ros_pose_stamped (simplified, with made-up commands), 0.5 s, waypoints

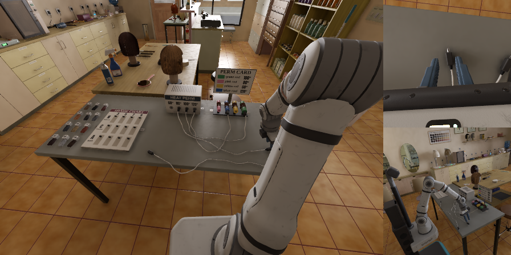R 462 -259 52, 3 -36 -93, -100 -7 0, 29. Base. Camera 6 147 609, 72 -2 -69, -3 -100 0
pose: {position: {x: 0.4616, y: -0.2593, z: 0.0520}, orientation: {x: 0.721, y: -0.669, z: 0.134, w: 0.123}}
gripper: {position: 0.0286}
base: {forward: 0.0000, left: 0.0000, turn_left: 0.000}

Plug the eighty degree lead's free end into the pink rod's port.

pose: {position: {x: 0.4563, y: -0.2595, z: 0.0168}, orientation: {x: 0.750, y: -0.636, z: 0.139, w: 0.118}}
base: {forward: 0.0001, left: 0.0000, turn_left: 0.000}
